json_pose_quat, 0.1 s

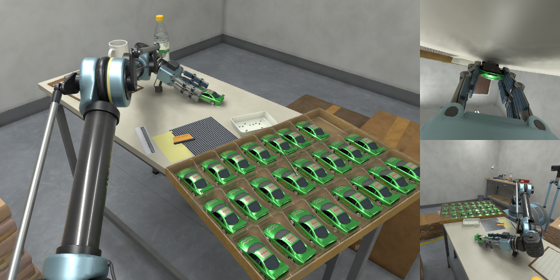R 1032 460 38, 32 -87 -37, 94 35 0, 50. Camera 189 -369 643, 60 55 -58, 68 -73 1
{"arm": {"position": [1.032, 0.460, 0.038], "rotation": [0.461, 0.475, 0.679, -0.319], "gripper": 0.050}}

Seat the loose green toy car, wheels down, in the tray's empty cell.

{"arm": {"position": [1.032, 0.460, 0.036], "rotation": [0.459, 0.476, 0.679, -0.318], "gripper": 0.045}}
